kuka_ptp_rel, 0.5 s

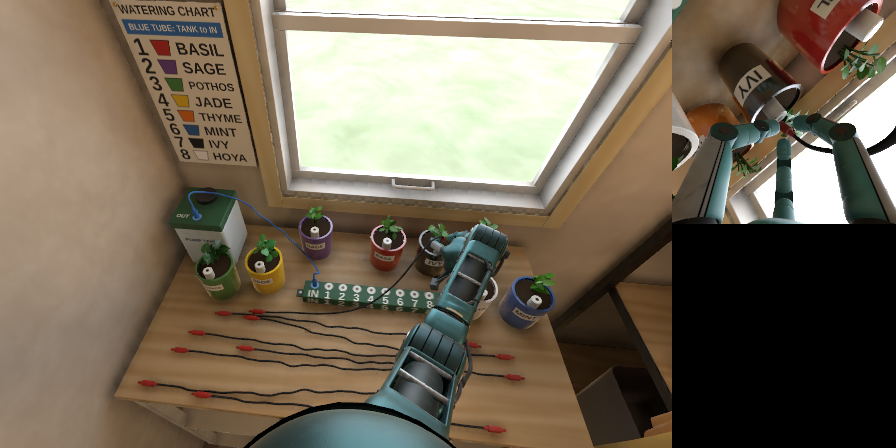R joints 28 39 60 4 -83 -45, 673 -219 152, 80 15 -58, 53 28 80, 21, tips 0 -15 149, 18 11 152, -18 11 153. Torso joints 705. Base. Head 6 48. Camera 105 10 838, 66 7 -75, 11 -99 0

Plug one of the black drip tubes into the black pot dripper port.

PTP_REL {A1 -0.03, A2 0.17, A3 -0.39, A4 -0.02, A5 0.18, A6 0.01}
GRIP(41.6)
SET_thumb({thumb_x 0.0, thumb_y -7.7, thumb_z 1.5})
